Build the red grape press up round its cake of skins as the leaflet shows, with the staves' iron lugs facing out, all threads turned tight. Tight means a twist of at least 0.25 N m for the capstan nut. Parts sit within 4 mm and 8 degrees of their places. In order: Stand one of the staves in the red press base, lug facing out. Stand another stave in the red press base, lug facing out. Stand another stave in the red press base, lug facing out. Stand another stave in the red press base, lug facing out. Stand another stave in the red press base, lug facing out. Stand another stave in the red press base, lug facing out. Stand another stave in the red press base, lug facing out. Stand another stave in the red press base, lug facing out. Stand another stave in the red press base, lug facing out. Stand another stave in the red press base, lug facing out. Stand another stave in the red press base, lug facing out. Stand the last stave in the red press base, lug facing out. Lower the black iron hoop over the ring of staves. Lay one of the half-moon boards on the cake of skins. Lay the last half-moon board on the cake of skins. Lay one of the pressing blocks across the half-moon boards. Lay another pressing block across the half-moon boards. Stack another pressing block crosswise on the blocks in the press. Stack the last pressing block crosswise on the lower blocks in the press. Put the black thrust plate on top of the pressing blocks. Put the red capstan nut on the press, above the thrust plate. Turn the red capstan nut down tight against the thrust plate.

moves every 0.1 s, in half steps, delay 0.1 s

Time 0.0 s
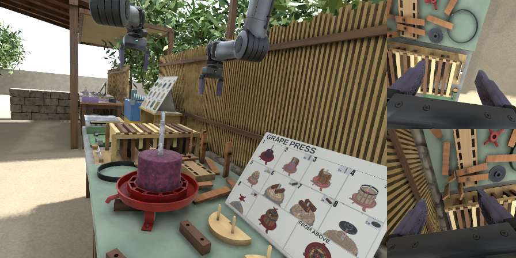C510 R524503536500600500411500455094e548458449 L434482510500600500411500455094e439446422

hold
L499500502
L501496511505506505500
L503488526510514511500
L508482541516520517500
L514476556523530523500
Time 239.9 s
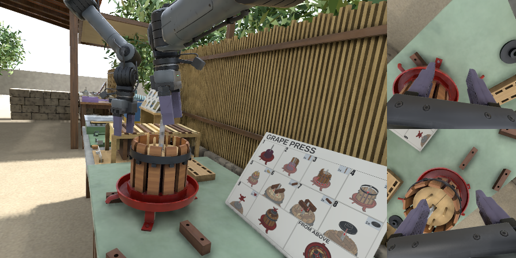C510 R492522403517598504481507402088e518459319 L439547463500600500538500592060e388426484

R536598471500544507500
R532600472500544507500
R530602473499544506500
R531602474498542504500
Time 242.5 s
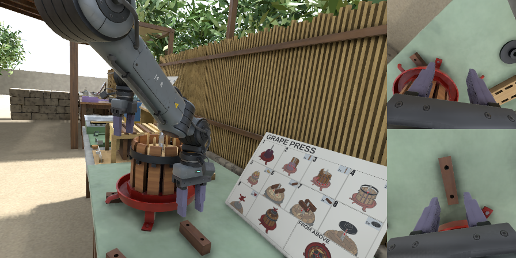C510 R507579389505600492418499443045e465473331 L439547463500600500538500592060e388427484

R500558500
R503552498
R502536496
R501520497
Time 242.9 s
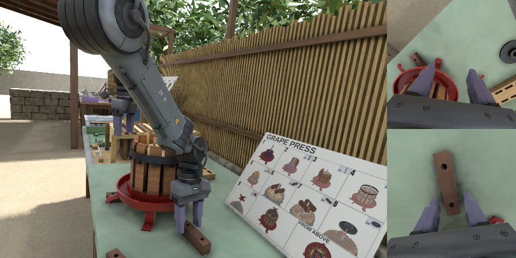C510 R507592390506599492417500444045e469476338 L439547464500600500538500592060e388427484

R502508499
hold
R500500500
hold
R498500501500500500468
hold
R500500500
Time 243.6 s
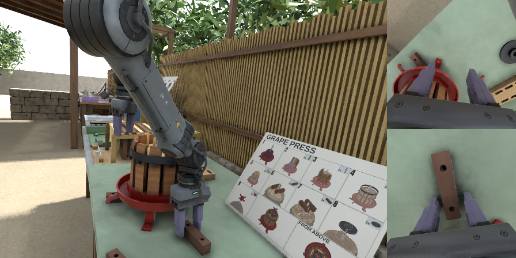C510 R507594390506599492417500444045e470476339 L439547463500600500538500592060e388427484

hold
hold
hold
hold
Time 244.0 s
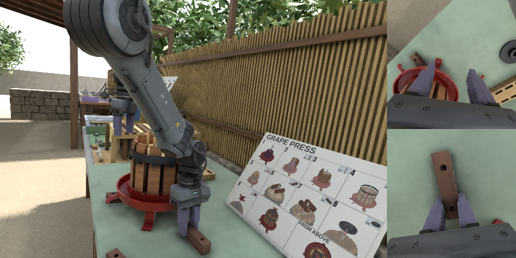C510 R507594390506599492417500444025e470476339 L439547464500600500538500592060e388427484

hold
R500490500
R500468500500498500500e486492486
R498444501500490500500
R494420506501474502500
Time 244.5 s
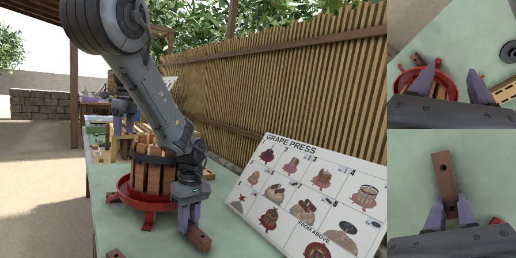C510 R507591390506599492418500443025e468475337 L439546464500600500538500592060e388426484

R491406508499460503500
R486400512499452503500
R482400517502446503500
R481400518502442503500
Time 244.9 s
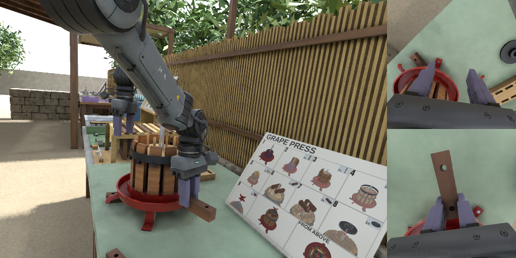C510 R505571392507600494436500423025e470470324 L439547463500600500538500592060e388426484

R479402519501442502500
R476404521500440500500
R467410527500438500500
R461414536500440500500
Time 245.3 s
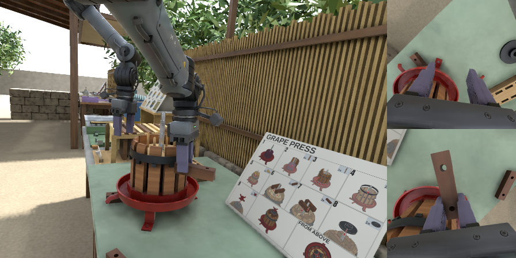C510 R500549396508600498475500403025e479465313 L439547463500600500538500592060e388426484

R451422542500442500500
R440436550502444499500
R434454556502448499500
R436474560499454498500e540532563
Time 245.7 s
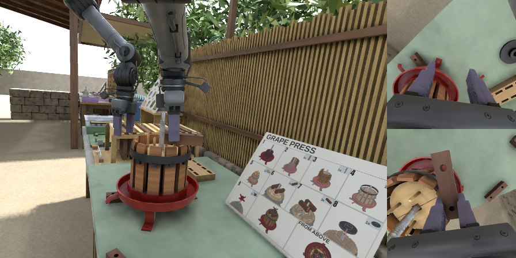C510 R490532405508600502520501402025e491465314 L439547463500600500538500592060e388426484

R446496556499464498500
R466516539500482500500
R484520523501494502500
R494512509
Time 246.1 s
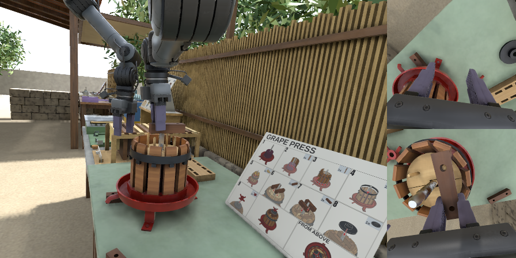C510 R479530416509600504545500411025e498471327 L439546464500600500538500592060e388426484

hold
hold
hold
R498500501
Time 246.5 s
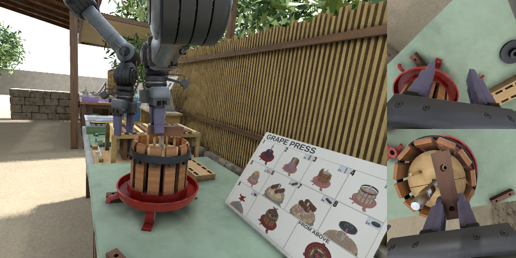C510 R478532417508600505546500411025e498471328 L439547463500600500538500592060e388426484

R498502501499502498500
R500506500
R500510500
R499512498
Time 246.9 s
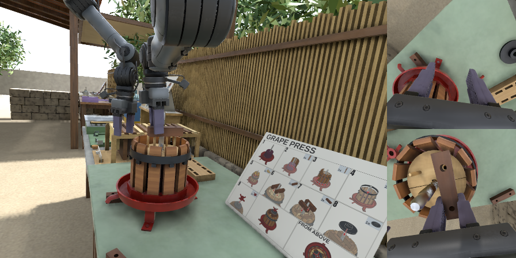C510 R478533417509600504545500411025e499472329 L439547464500600500538500592060e388426484

R500510500
R501510502
R500510500
R500510500
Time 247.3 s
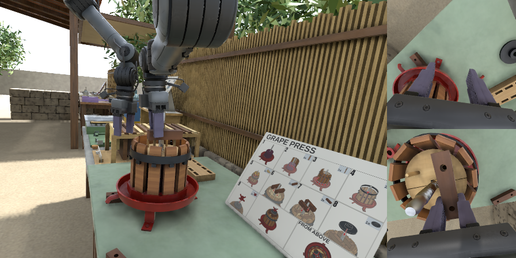C510 R478535417509600504545500411025e499472329 L439547464500600500538500592060e388426484

R500510500
R500510500
R500512500
R500512500
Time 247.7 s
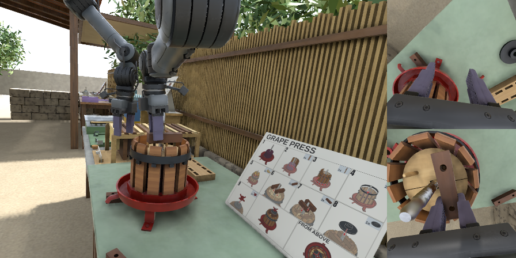C510 R478537417509600504545500411025e500472330 L439547464500600500538500592060e388426484

R500510500
R500510500
R500510500
R500510500
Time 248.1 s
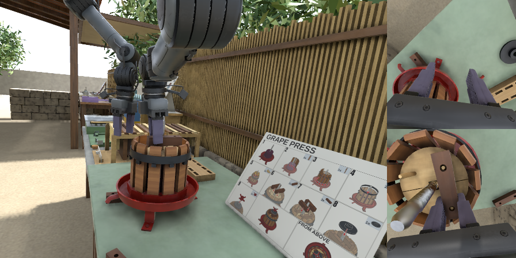C510 R478540417509600504545500411025e501472330 L439547463500600500538500592060e388426484

R500512500
R500512500
R500510500
R500510500
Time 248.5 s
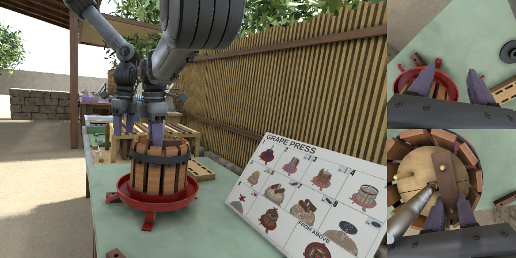C510 R478543417509600504545500411025e502472331 L439547464500600500538500592060e388426484

R500510500
R500510500
R500510500
R500512500
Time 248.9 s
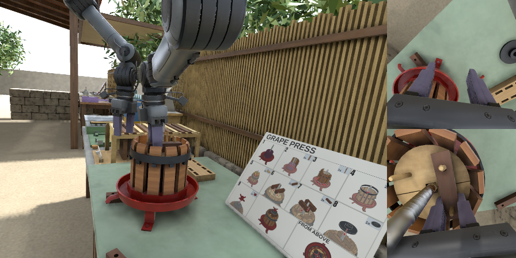C510 R478545417509600504545500411025e502472332 L439547464500600500538500592060e388426484

R500508500
R500500500
hold
hold
hold
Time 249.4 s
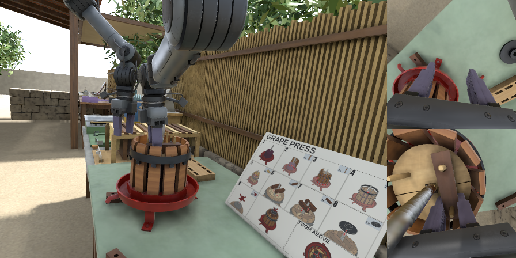C510 R478546417509600504545500411025e502472332 L439547463500600500538500592060e388427484

hold
hold
R500500500500500500510
R500500500500500500509
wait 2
R500498500
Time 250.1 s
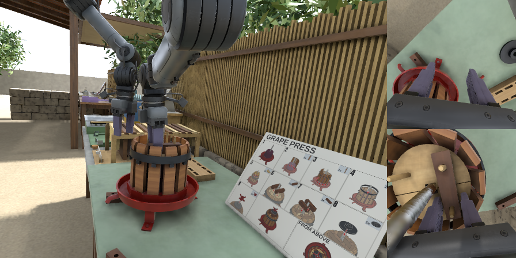C510 R478546417509600504545500411035e502472332 L439547464500600500538500592060e388426484

R497480499
R495458496500502500500
R493446483500512500500
R492448467500524500500
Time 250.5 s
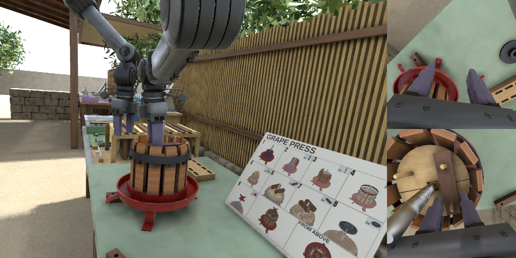C510 R477541417509600504544500410034e501472330 L439547464500600500538500592060e388426484

R493480440500534500500
R495518417501540502500
R493536404499542503500
R492536402498544501500
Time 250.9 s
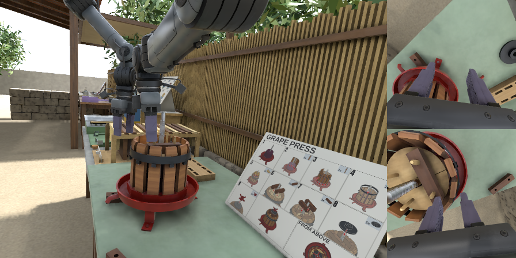C510 R475537405509600503521501402034e509466323 L439547464500600500538500592060e388426484

R490538403500548500500
R494542405500550500500
R493550411498548501500e512478478
R491560415498548501500e481488465
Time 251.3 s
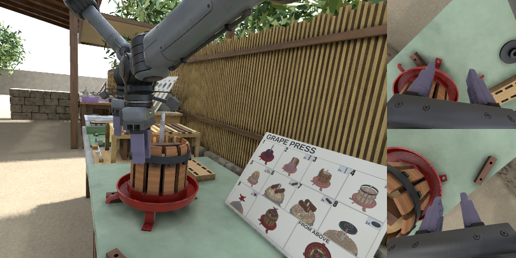C510 R474545383509600499485501401034e523457319 L439546464500600500538500592060e388426484

R491570422500546500500e464494464
R495576431499544498500e451500466
R494582441499542498500
R495582446501538497500
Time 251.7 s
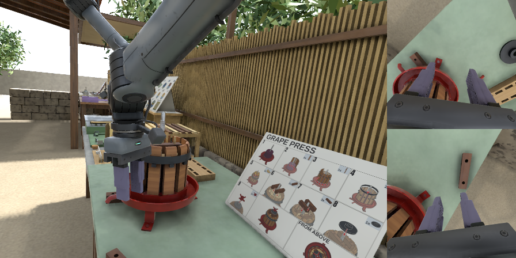C510 R472561365508600495451500413034e516455312 L439546463500600500538500592060e388426484

R497564456501528497500
R498542472500518500500
R499522488
R499506496
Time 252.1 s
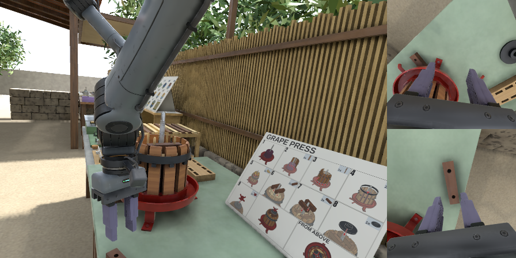C510 R471575356508599494433501426034e506457309 L439547463500600500538500592060e388426484

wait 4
R501500502
hold
hold
hold
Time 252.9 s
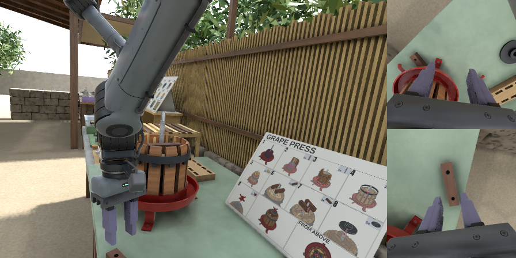C510 R471576356508599493433500426034e506457309 L439547464500600500538500592060e388426484

R494510509500500500512
R488520515
R486536514
R489550509
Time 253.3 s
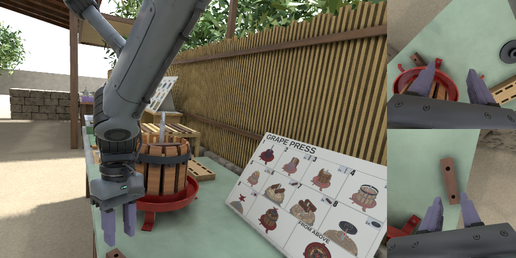C510 R470579358508599494433500426037e504459310 L439547464500600500538500592060e388426484

R495558503
R502556499
R503544498
R502528499
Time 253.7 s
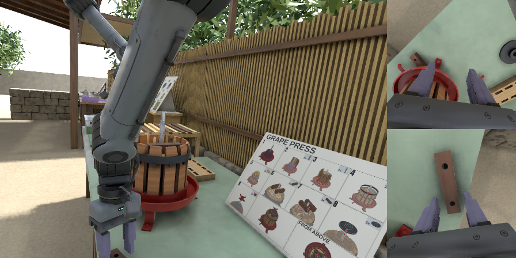C510 R469591358508599493433500426046e498465316 L439547464500600500538500592060e388426484

R501514497
hold
hold
hold
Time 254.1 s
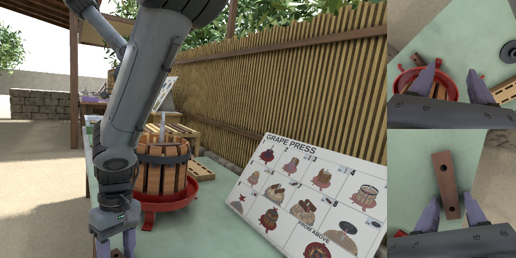C510 R469594358508599493433500426046e496467318 L439547463500600500538500592060e388426484

R500500500500500500468 L500500500500500500486
R500500500
hold
hold
hold
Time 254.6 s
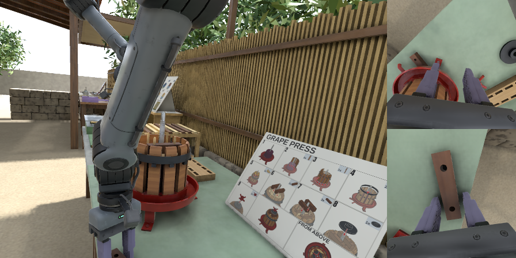C510 R469594358508599493433500426035e496467318 L439547463500600500538500592046e388426484

hold
R500496500 L499502498
R500476500 L496512483501494497500
R501454502500498500500 L494526466503486493500
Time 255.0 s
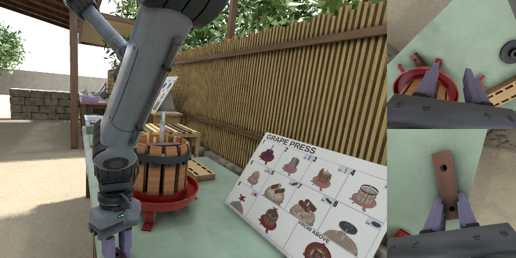C510 R469593358508599494433500426025e496467318 L439547463500600500538500593046e388427484

R501430512500492500500 L490542442502474489500e466554482
R501410526500484500500 L486554430503464483500e447574471
R497404536499478503500 L486558425504460481500
R497406543501476502500 L486558425503458479500
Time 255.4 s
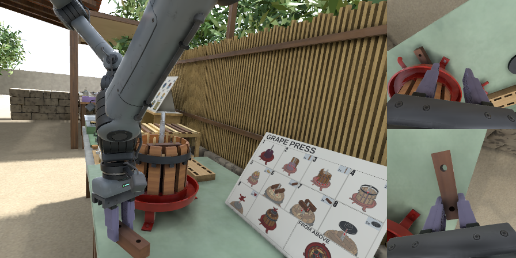C510 R469576362508600494439500421025e504461313 L436557450510599503516495599046e381438480

R500408546500476500500 L486558425499458477500
R498408547500474500500 L485556424499458477500e443568447
R499408549500472500500 L485556423497460478500e449568438
R501408548500472500500 L487554427495464479500e454564432
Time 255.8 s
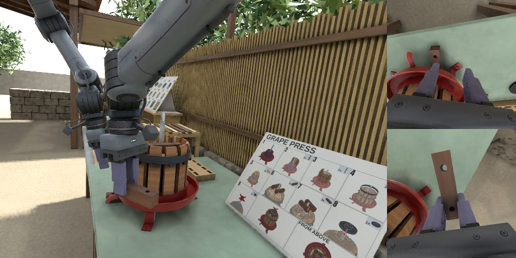C510 R469555372508600496456500410025e516458315 L433570433524597509483495598046e370453470

R500408550500472500500 L490542446498474482500e469548444
R499410552500472500500 L493528464499486488500e480530460
R498410554500470500500 L497512485e490516478
R499412556500470500500 L499504496
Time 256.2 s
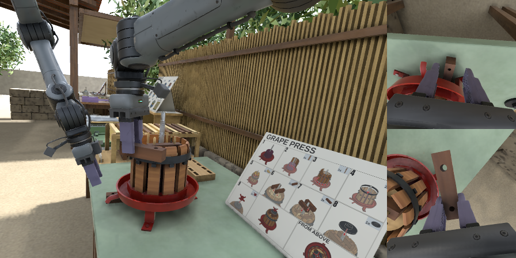C510 R469535383508600498476500403025e528457326 L431578422532594512466500594046e363464457

R499416559500470500500 L500500500500500500500
R499418563500470500500 L500500500
R499424570502472499500
R497434579501472497500
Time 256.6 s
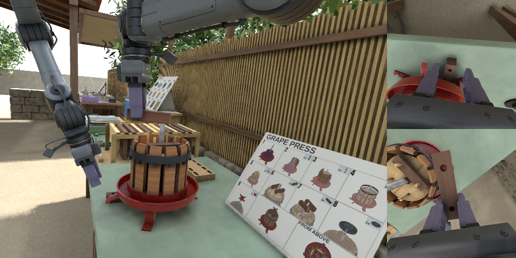C510 R469516396508600500499500400025e527460331 L431578422532594512466500594046e362464456

R499450588499472498500
R497470596500472500500e448546566
R498494600502472499500
R500516601501474497500
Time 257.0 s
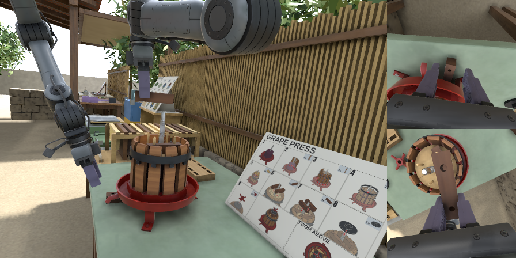C510 R468507416509600502521500402025e517470343 L431578422532594512466500594046e362464457

R499544585501476497500
R500568565502476499500
R505586540502478499500
R507592517502480499500
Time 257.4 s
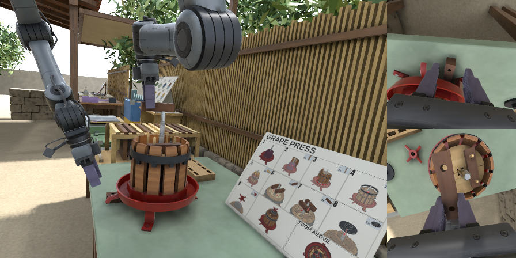C510 R468518434509600503539499408025e506476353 L431578422532594512466500594046e362464457

R510572493502488499500
R513544479
R510520483
hold
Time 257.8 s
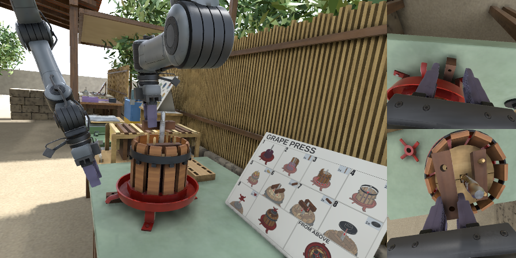C510 R471531433510599504545500411025e502477349 L431578422532594512466500594046e362464457

hold
hold
R500500500500498500500
R499504498
R496508498501500502500
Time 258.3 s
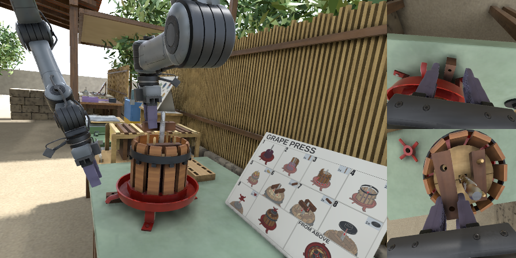C510 R470531432510599505546500411025e502477348 L431578422532594512466500594046e362464457

R497510499
R498510501
R500510500
R502510499
